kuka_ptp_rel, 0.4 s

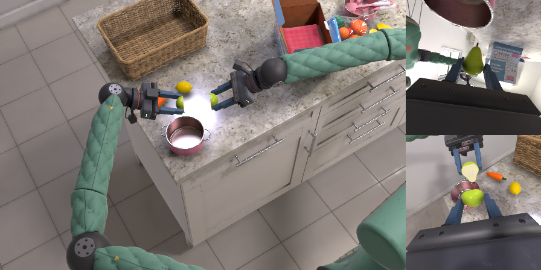R joints 96 41 -95 114 80 -29 16, 775 56 160, 36 77 -52, 90 -43 -1, 48. L joints 89 45 -90 82 -21 80 -88, 828 163 157, -41 -84 -35, 90 -43 0, 48. Torso joints 619. Camera -45 522 1500, 47 -23 -85, -51 -86 -5

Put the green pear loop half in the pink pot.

R: PTP_REL {A1 4.33, A2 -1.92, A3 -1.45, A4 -1.96, A5 14.82, A6 -11.28, A7 -12.32}
R: GRIP(43.4)
L: PTP_REL {A1 2.79, A2 -0.88, A3 -1.75, A4 1.37, A5 -7.75, A6 3.74, A7 -3.97}
L: GRIP(44.1)
SET_torso({t1 0.9})
